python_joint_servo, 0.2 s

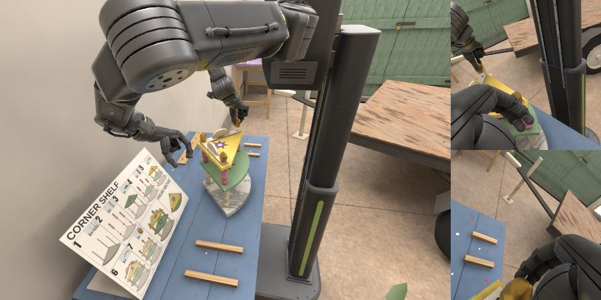R joints 96 1 -137 123 101 -70 -134, 238 -109 304, 0 0 -100, -45 -89 0, 21, tips 13 21 104, 20 55 106, 6 54 106, -9 36 47, -18 35 43. L joints 103 61 -135 103 133 -74 -86, 327 285 373, -39 17 -91, 41 91 -1, 40, tips 13 -13 104, 20 -65 106, 6 -66 105, -8 -34 56, -18 -33 50. Torso joints 935. Base. Camera 87 742 729, 20 -81 -55, -98 -21 -4
right.servo_j([1.668, 0.024, -2.395, 2.144, 1.758, -1.222, -2.335])
right.gripper.move(0.021)
right.move_thumb(0.013, 0.021, 0.104)
right.move_index(0.020, 0.055, 0.106)
right.move_middle(0.006, 0.054, 0.106)
right.move_ring(-0.009, 0.036, 0.047)
right.move_little(-0.018, 0.035, 0.043)
left.servo_j([1.790, 1.064, -2.348, 1.790, 2.323, -1.300, -1.494])
left.gripper.move(0.040)
left.move_thumb(0.013, -0.013, 0.104)
left.move_index(0.020, -0.065, 0.106)
left.move_middle(0.006, -0.066, 0.105)
left.move_ring(-0.008, -0.034, 0.056)
left.move_little(-0.018, -0.033, 0.050)
torso.move(0.935)
base.move(0.000, 0.000, 0.000)

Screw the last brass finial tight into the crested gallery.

right.servo_j([1.637, 0.014, -2.414, 2.113, 1.736, -1.213, -2.339])
right.gripper.move(0.006)
right.move_thumb(0.014, 0.033, 0.102)
right.move_index(0.019, 0.049, 0.104)
right.move_middle(0.005, 0.047, 0.103)
right.move_ring(-0.009, 0.035, 0.048)
left.move_ring(-0.008, -0.034, 0.055)
